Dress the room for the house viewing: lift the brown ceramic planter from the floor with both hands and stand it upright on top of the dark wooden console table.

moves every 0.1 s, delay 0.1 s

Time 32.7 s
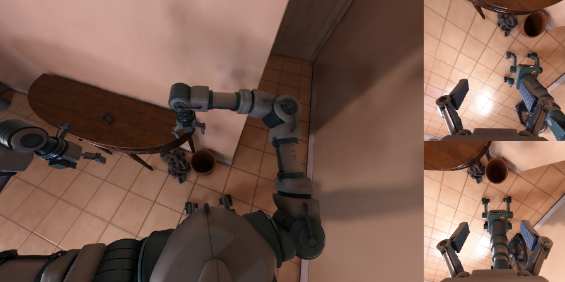C562 R472635327499600500599501517096e550591320 L380632292499600499599501517096e353600219 E490562

hold
hold
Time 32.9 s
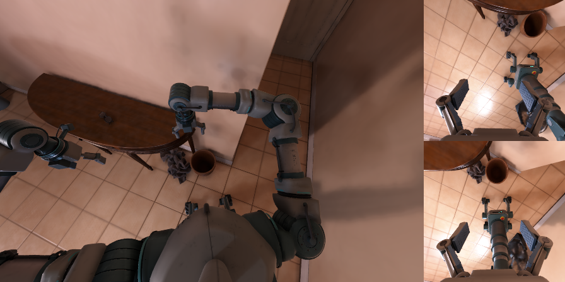C562 R473635327500600500599500517096e552591320 L380633292499600499599501517096e355600219 E490562

hold
hold
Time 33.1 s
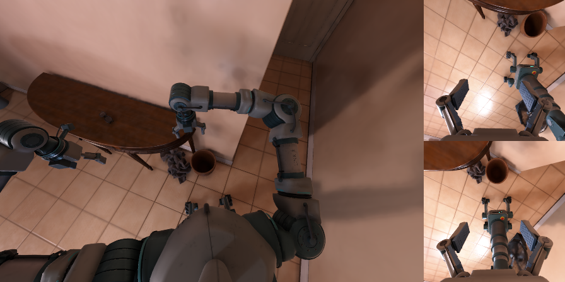C562 R474635328500600500599500517096e553591321 L381633293500600499599501517096e356600219 E490562

R505506500 L507505501
R507515500501500500500 L511515503501500500500e499506505
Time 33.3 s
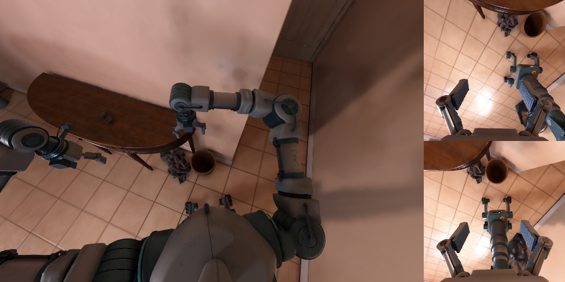C562 R474635328500600500599500517096e554591321 L381633293499600499599501517096e356599220 E490562

R509524500502500500500 L515524506502500500500e498511506
R510530501502500501500 L519530508502500501500
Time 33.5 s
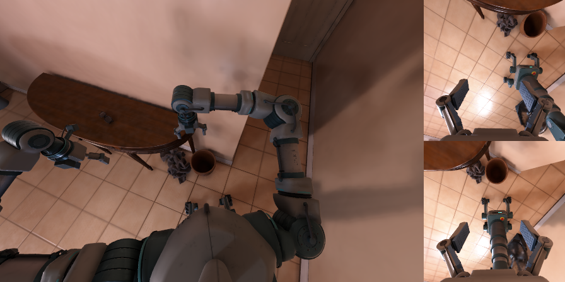C562 R475639328500600501599500517096e555593321 L383636294499600500599501516096e356600221 E490562

R512536501502500501500 L523536509503500501500
R515541502503500500500 L525541510
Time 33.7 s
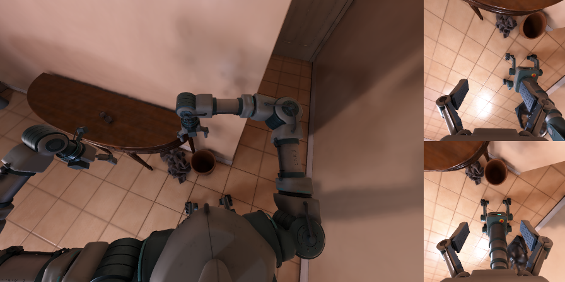C562 R477646328499600502599500517096e558597322 L387643295499600501599501516096e356602222 E490562

R515542501503500500500 L526543511503499500500
R514543501503500501500 L527544511504499500500
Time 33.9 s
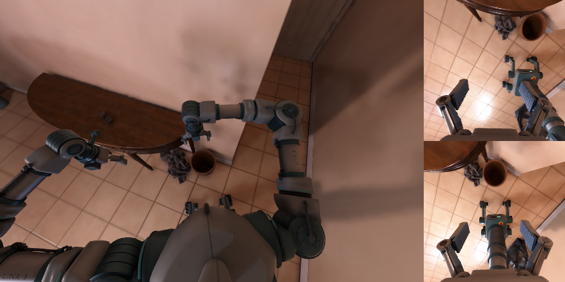C562 R480655329499600504599500517096e560601323 L392652297498600503599501516096e356602225 E490562

R514542502 L526543511504500500500
R515543501502500501500 L526543511504500500500
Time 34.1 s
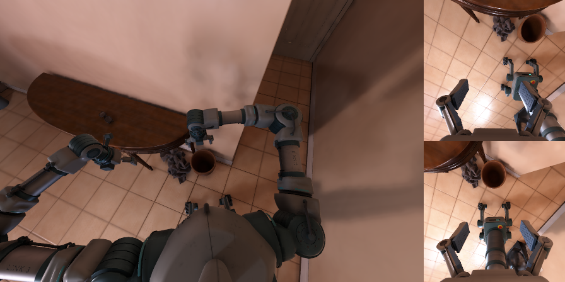C562 R483664329499600506599500516096e563606323 L398662300498600505599501517096e356602229 E490562

R515543501503500501500 L527543511504500501500e505512532
R514542501503500501500e509519499 L527543511504500501500e506514533
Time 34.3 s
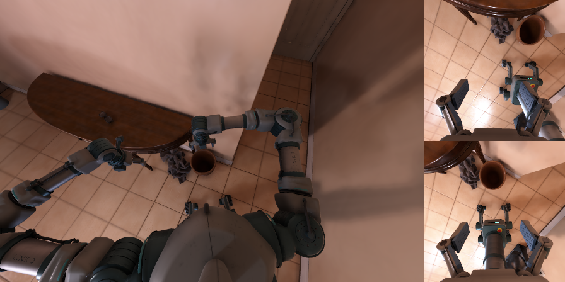C562 R486674330498600508599500516096e566611323 L403672302498600507599501517096e357603235 E490562

R514542502503500500500 L527545511504500500500e509511536
R514542502503500500500 L526544511504500500500
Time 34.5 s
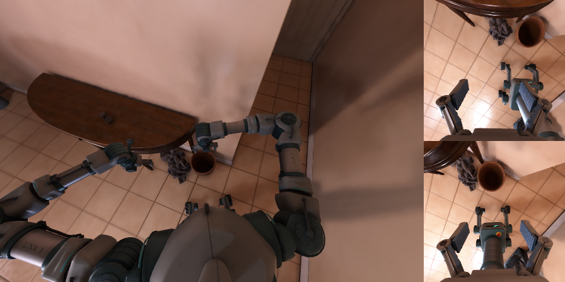C562 R488684330498600510599500516096e568616323 L409682304497600509599501517096e358606243 E490562

R515543501503500501500 L526543512503500500500
R515541502503500501500 L526542512504500500500
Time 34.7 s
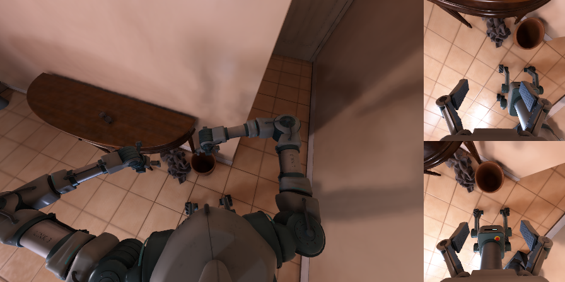C562 R491693330498599512599500516096e570620322 L415691306497599511599501517096e361607250 E490562

R514542501503500501500 L526543511504500500500
R514543501503500501500 L526544511504500500500
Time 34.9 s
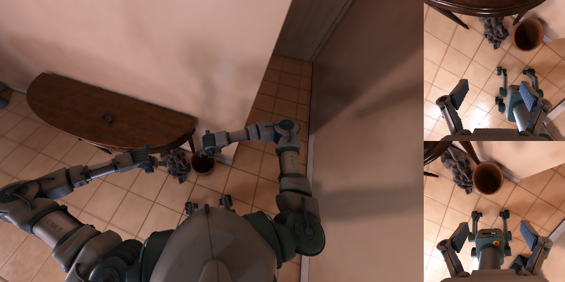C562 R494702330498599514599500517096e572625321 L420701309497599513599501517096e364611258 E490562

R514542501503500501500 L526544511504500500500
R514543501503499500500 L526544511504500501500e526528531
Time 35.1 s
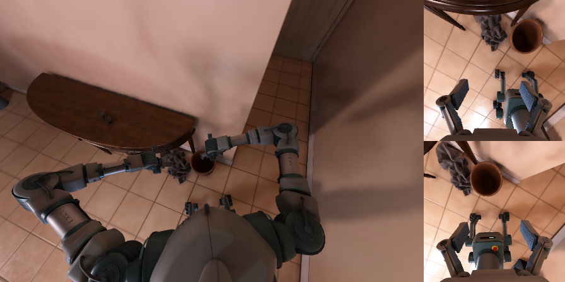C562 R497712331497599516599500516096e573630320 L426711311497599515599500517096e369616266 E490562

R514542502503500500500 L526543511504500501500e529530529
R514542501503500501500 L526543511e529532525
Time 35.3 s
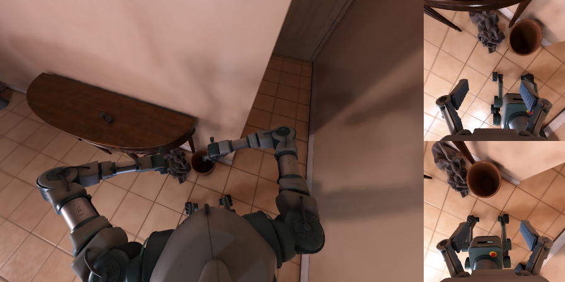C562 R500722332497598518599500517096e574636319 L431721313497599517599501517096e374623273 E490562

R515544501503500501500 L525545511503500500500e530536521
R514542502503500501500 L525544512504500500500e531536517
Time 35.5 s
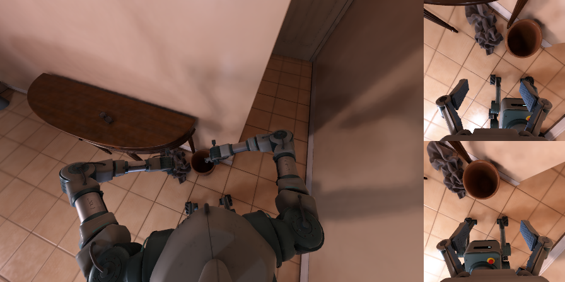C562 R502732333497598519599500517096e574641318 L437731316496598518599501517096e380630279 E490562

R513541501503500501500 L525543511504500501500e532536514
R514542501503500501500 L525542511504500501500e534536511
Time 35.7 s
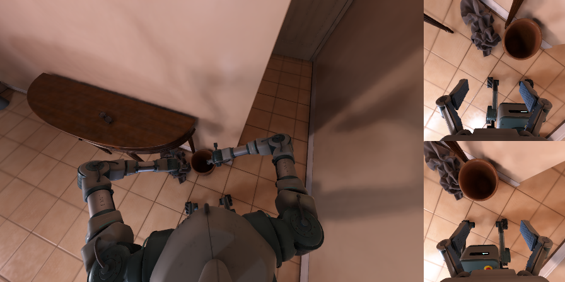C562 R505742333497598521599500517096e575646316 L442741318496598520599500517096e386638282 E490562

R512537501503500501500 L522538510504500500500e532532508
R511532501503500501500 L519534509503500500500
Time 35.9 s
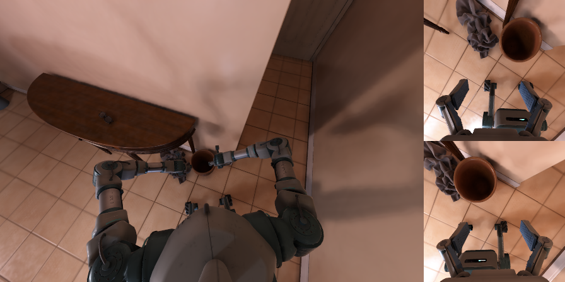C562 R508751334496597523599500517096e574651314 L448751321496597522599500517096e394645285 E490562

R508525501 L515526507503500501500
R506518500502500500500 L511518506
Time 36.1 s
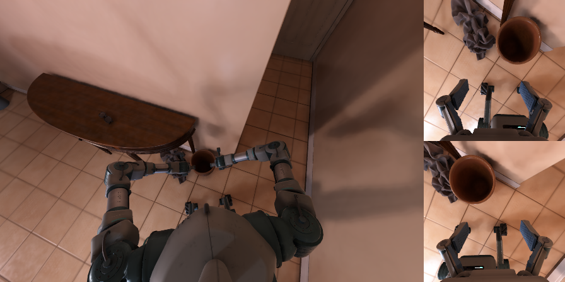C562 R510759334496597525599500517096e574655311 L452759322496597524599500517096e400652286 E490562

R503509500 L505509503
hold
